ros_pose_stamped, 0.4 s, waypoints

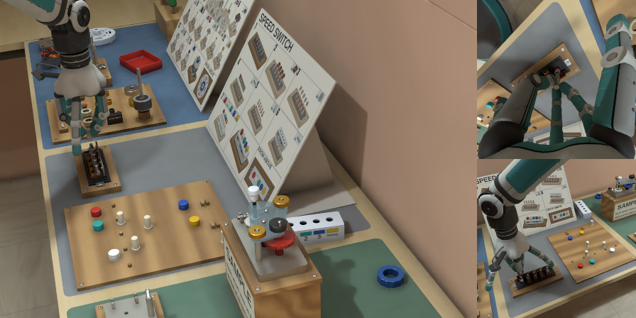R 513 478 885, 0 -1 -100, 100 -8 0, 8, tips 0 -12 147, 102 -33 138, 8 10 147, -7 10 146, -101 -33 138. Camera 335 -1027 1642, 28 82 -50, 93 -35 -6
pose: {position: {x: 0.5126, y: 0.4781, z: 0.8855}, orientation: {x: 0.735, y: 0.678, z: -0.002, w: 0.002}}
gripper: {position: 0.0084}
thumb: {thumb_x: 0.0000, thumb_y: -0.0120, thumb_z: 0.1466}
index: {index_x: 0.1019, index_y: -0.0334, index_z: 0.1381}
middle: {middle_x: 0.0075, middle_y: 0.0098, middle_z: 0.1468}
ring: {ring_x: -0.0070, ring_y: 0.0101, ring_z: 0.1465}
little: {little_x: -0.1012, little_y: -0.0331, little_z: 0.1380}

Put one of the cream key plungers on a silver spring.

pose: {position: {x: 0.5136, y: 0.4806, z: 0.8816}, orientation: {x: 0.735, y: 0.678, z: 0.001, w: 0.001}}
gripper: {position: 0.0000}
thumb: {thumb_x: 0.0000, thumb_y: -0.0084, thumb_z: 0.1446}
index: {index_x: 0.1023, index_y: -0.0332, index_z: 0.1376}
middle: {middle_x: 0.0054, middle_y: 0.0076, middle_z: 0.1453}
ring: {ring_x: -0.0048, ring_y: 0.0075, ring_z: 0.1447}
little: {little_x: -0.1014, little_y: -0.0334, little_z: 0.1377}
